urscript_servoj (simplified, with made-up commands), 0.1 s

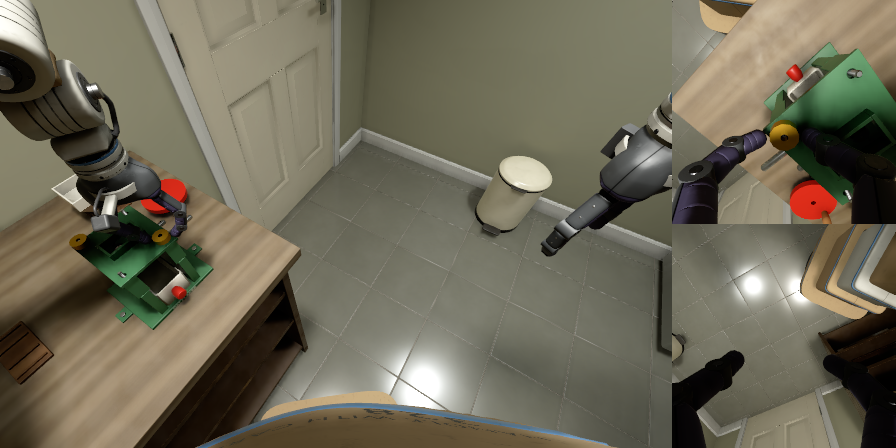R joints 149 53 -127 137 -76 31 56, 270 -336 256, 0 0 -100, -35 94 0, 69, tips 0 -43 146, 0 42 147. L joints 113 27 -118 98 -71 18 79, 410 240 160, 0 0 -100, -17 99 0, 30, tips 0 24 146, 0 -23 146. Torso joints 591. Base. Camera 90 -10 572, 59 -7 -80, -13 -99 0
right: servoj([2.5959, 0.9301, -2.2117, 2.3835, -1.3262, 0.5426, 0.9738])
right: rq_move(116)
right: set_thumb([0.000, -0.043, 0.146])
right: set_index([0.000, 0.042, 0.147])
left: servoj([1.9773, 0.4733, -2.0522, 1.7161, -1.2320, 0.3070, 1.3815])
left: rq_move(195)
left: set_thumb([0.000, 0.024, 0.146])
left: set_index([0.000, -0.023, 0.146])
set_torso([0.591])
set_base([0.000, 0.000, 0.0000])

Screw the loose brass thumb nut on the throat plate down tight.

left: servoj([1.9677, 0.4761, -2.0389, 1.7083, -1.2451, 0.3035, 1.8870])
set_base([0.000, 0.000, 0.0003])
